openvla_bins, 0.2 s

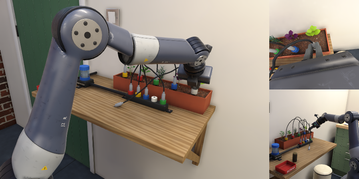R 241 -18 753, 29 42 86, 89 20 -40, 12. Base. Camera 1210, 4 -93 -37

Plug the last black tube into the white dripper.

129 121 124 132 111 120 0 128 128 128
